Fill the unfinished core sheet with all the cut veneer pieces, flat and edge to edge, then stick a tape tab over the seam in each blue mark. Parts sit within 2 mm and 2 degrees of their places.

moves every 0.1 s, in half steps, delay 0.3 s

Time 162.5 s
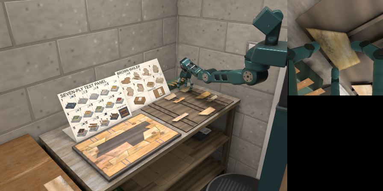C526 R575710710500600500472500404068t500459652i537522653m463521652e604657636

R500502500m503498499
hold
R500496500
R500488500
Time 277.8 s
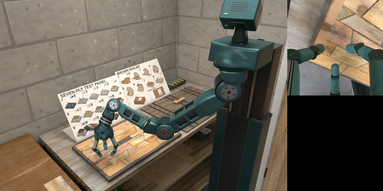C526 R448697493499600499571501571048t500468652i529517652m473516653e520667494

R500500500
hold
B499500500
B492500499
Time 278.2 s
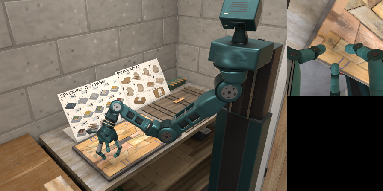C526 R450697491500600500567500574045t500469652i527516652m473515653e521668493

B479500497
B465500495
B453500494
B444500493
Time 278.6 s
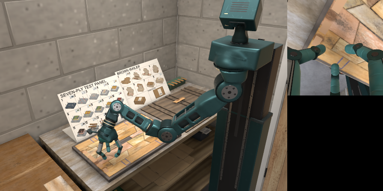C526 R452698493500600500568500574046t500469652i527516652m473516653e524668496

B440500492
B442501491
B447501492
B456500495
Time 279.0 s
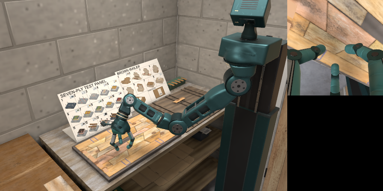C526 R467697510500600500569500573046t500469652i527516652m473516653e535668509

B467500497
B482500497
B495500497
B501500494
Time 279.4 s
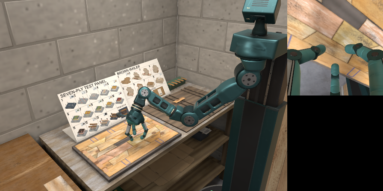C526 R484697529500600499570501571046t500469652i527516652m473516653e555668528

B501500487
B500500480
B500500472
R503498504 B500500465
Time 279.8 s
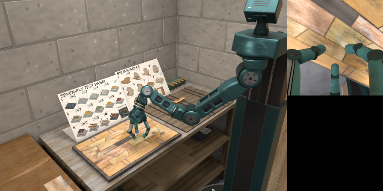C526 R484698532500600500572500570046t500469652i527516652m473516653e555668531

R499500502 B500500459
B500500453
B500500447
B500500442
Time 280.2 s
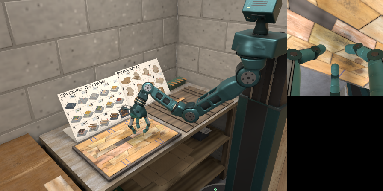C526 R486697545500600500577500563046t500469652i527516652m473516653e556668536

B500500437
R502500501 B500500432
B500500429
B500500425
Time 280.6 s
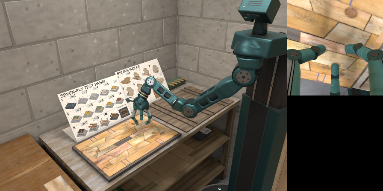C526 R490697568500600500587500550046t500469652i527516652m473516653e558668547

B500500422
B500500419
B500500417
R500500500 B500500416
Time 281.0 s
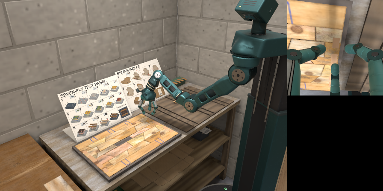C526 R502698598500600500595500530046t500469652i527516652m473516653e563668562

B500500415
B500500414
B500500416
B500500417
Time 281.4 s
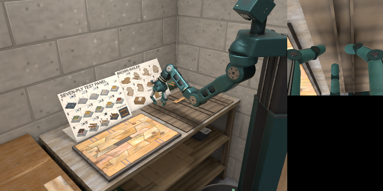C526 R526698631500600500600500502046t500469652i527516652m473516653e577668581

B500500418
B500500420
B500500422
B500500426
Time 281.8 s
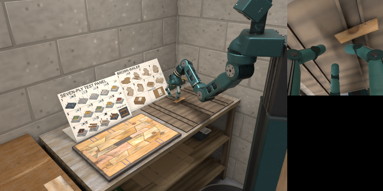C526 R551698651500600500598500480046t500469652i527516652m473516653e587668590

B500500430
B500500436
B500500440
B500500445
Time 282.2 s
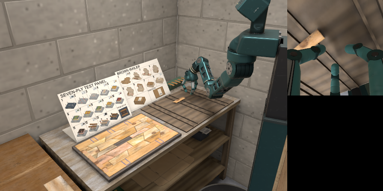C526 R581698666500600500591500458046t500469652i527516652m473516653e603668599

B500500450
B500500457
B500500464
R498500499 B500500470
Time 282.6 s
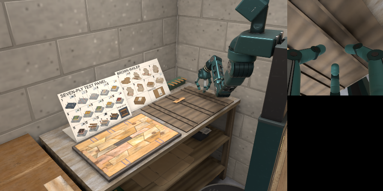C526 R606698672500600500582500443046t500469652i527516652m473516653e616668602

B500500476
R497500501 B500500484
R497500501 B500500491
hold
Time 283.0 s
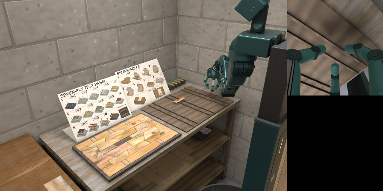C526 R621698674500600500576500435046t500469652i527516652m473516653e624668603

hold
hold
R487498495500494500500
R471496492500488500500
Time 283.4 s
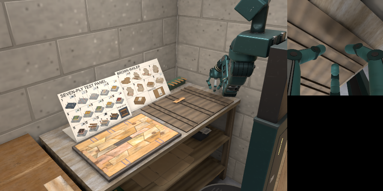C526 R624698674500600500574500433046t500469652i527516652m473516653e627668604

R446496488500478500500
R425496484500470500500
R413498482500464500500
R407498479500462500500
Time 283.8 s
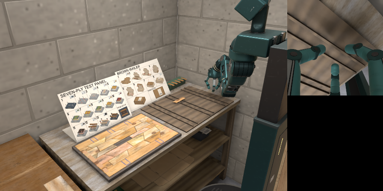C526 R617697673500600500580500440046t500469652i527516652m473516653e624669603

R403498479500460500500
R404500480500460500500
R405500478500458500500
R405500478500458500500
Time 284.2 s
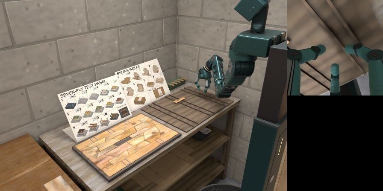C526 R598697668500600501594500465046t500469652i527516652m473516653e615669603

R405500478499458502500
R405502478499460502500
R410502479500462500500
R420502481500466500500
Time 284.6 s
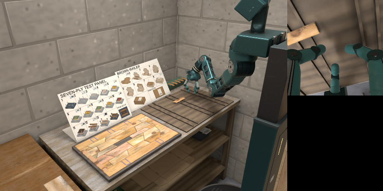C526 R580697664501600501600500491046t500469652i527516652m473516653e607668604

R439504487499474502500
R462504492499482502500
R482502495
hold
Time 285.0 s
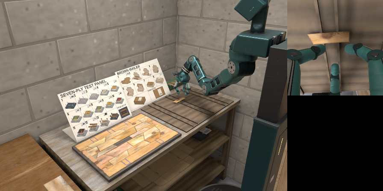C526 R561697660501600500598499519046t500469652i527516652m473516653e598665605

hold
R499510506
R496520512
R494528515
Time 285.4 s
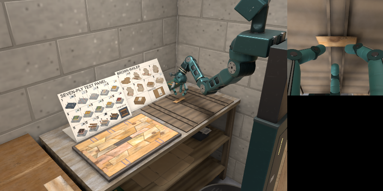C526 R558698659500600500597500524046t500469652i527516652m473516653e595664605

R493534514
R495538511
R497536505
R499528502
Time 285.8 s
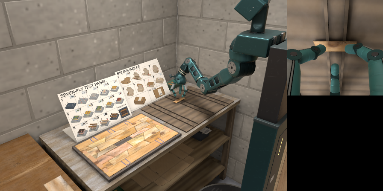C526 R557703662500600500597500524046t500469652i527516652m473516653e595663606

R500520500
R500510500
hold
hold
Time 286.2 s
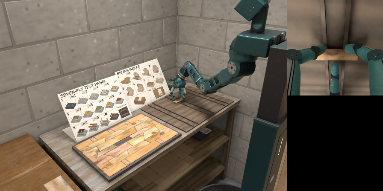C526 R556710663500600500597500524046t500469652i527516652m473516653e595663605

Rt500502500i498499500m503498500
Rt500508500i493496500m508496500
Rt500511500i490494500m511494500
Rt500512500i490494500m511494500
Rt500501499i498499499m502499499
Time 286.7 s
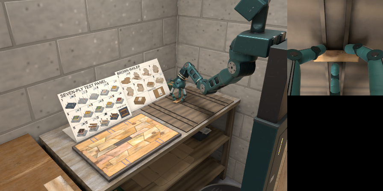C526 R556710663500600500597500524040t500472652i525514652m475514653e595663605

Rm502499498
hold
hold
hold
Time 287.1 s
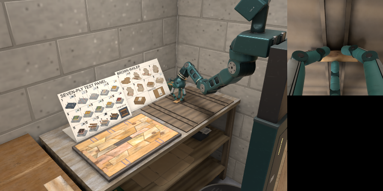C526 R556710663500600500597500524031t500478652i521512653m478513653e595663605

R500496500
R500488500
R500476500
R500466500
R499462502
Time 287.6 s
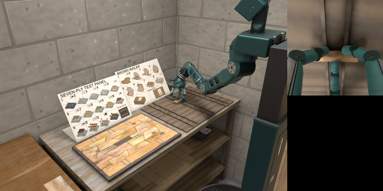C526 R556709663500600500597500524032t500477652i521512652m478513653e595663605

R500464500
R500472500
R500482500
R500490500
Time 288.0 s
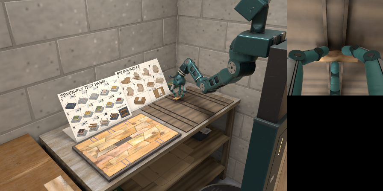C526 R556702663500600500597500524032t500477652i521512652m478513653e594662607

hold
hold
hold
R490496488
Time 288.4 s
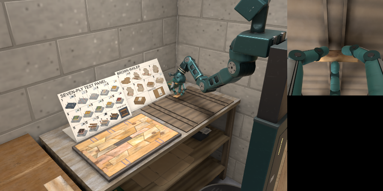C526 R556699663500600500597500524032t500477652i521512652m478513653e594661607

R476494472500502500500
R459494448
R444496429500502500500
R433496416500502500500
R429498410
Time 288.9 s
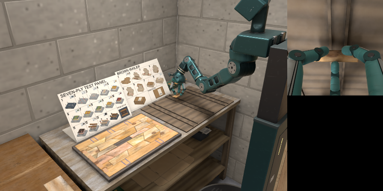C526 R553698659500600500597500523032t500477652i521512652m478513653e592664604

R429498407498500499500
R428498404
R429498407498498499500
R429498405
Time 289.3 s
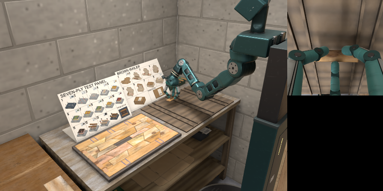C526 R539697640500600501598500522032t500477652i521512652m478513653e585671592

R429498405500496500500
R429500405
R429500405498496499500
R429500405498496499500
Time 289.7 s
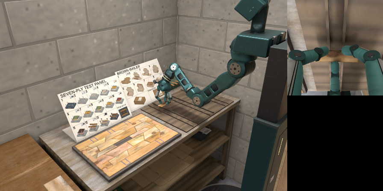C526 R523697620501600500597499523032t500477652i521512652m478513653e577674582

R429500405499496502500
R429500405499496502500
R429500405500496500500
R429500407500496500500
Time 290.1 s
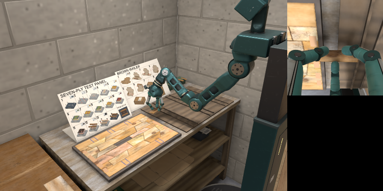C526 R510697602502600500597498526032t500477652i521512652m478513653e572675574

R429504407
R429504407
R430504408
R429506407499500502500
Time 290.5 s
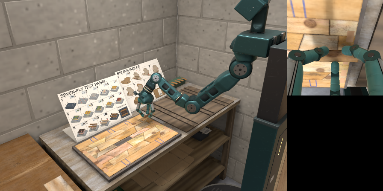C526 R494697581502600500596498529032t500477652i521512652m478513653e563672565

R429510407499502502500
R428512409
R431514415499504502500
R439518426499504502500
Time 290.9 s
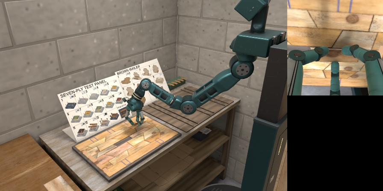C526 R477699558502600499596498529032t500477652i521512652m478513653e552664552

R458522449499504502500
R476522472
R489514490
hold
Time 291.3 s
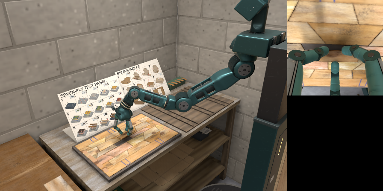C526 R463702541502600499596498527032t500477652i521512652m478513653e544654544

hold
hold
hold
R499506502
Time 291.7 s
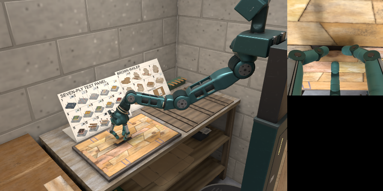C526 R461705538502600499597499526032t500477652i521512652m478513653e543653543

R499512502
R499514502
R500514500
R500514500
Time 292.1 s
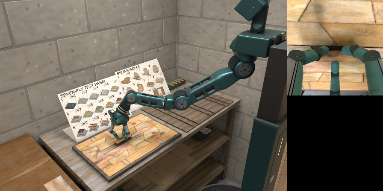C526 R461706538502600499597499526032t500477652i521512652m478513653e543653544

R500510500
hold
hold
Rt500498500i501501500m501500499
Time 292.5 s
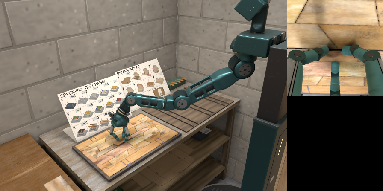C526 R461709539502600499597499526032t500477652i521512652m478513653e543653544

Rt500495500i503502500m498501499
Rt500494501i505503501m496502500
hold
hold
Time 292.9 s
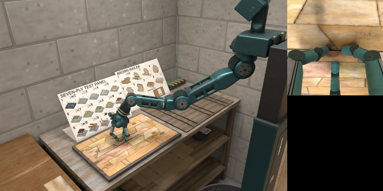C526 R461709539502600499597499526034t500475652i522513652m478513652e543653544

Rt500499500m498501500
R500492500
R500484500
R500472500
R500464500
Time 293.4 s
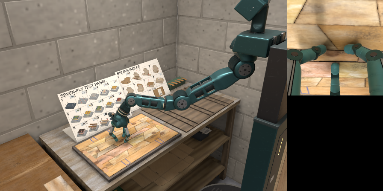C526 R461709539502600499597499526043t500470653i526515653m475515653e543654544

R500464500
R500470500
R500478500
R500486500
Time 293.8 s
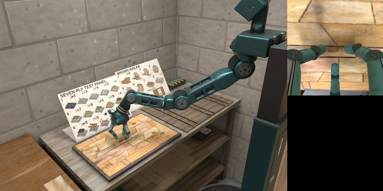C526 R461704539501600499597499526043t500470652i526515653m474515652e543653544

R500492500
hold
hold
hold
